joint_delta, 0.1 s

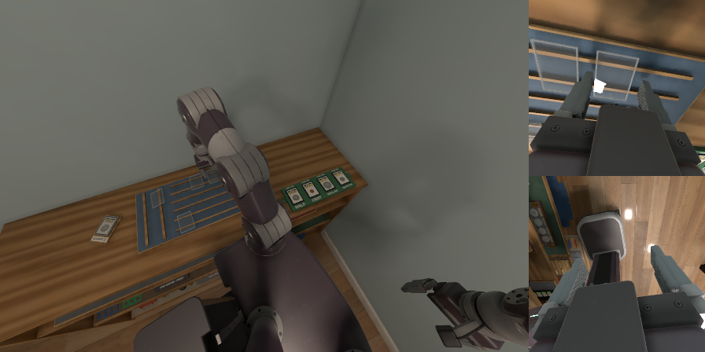R joints -3 -11 24 126 0 41 3, 303 -174 192, 0 0 -100, 0 -100 0, 94. L joints 96 32 26 90 0 32 -14, 17 598 49, 0 0 -100, 99 -13 0, 67. Torso joints 731. Base. Head 59 56. Camera -23 62 734, 29 47 -83, 85 -52 0

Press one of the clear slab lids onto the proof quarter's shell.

L505505507500498482496500 B500500500 E499500
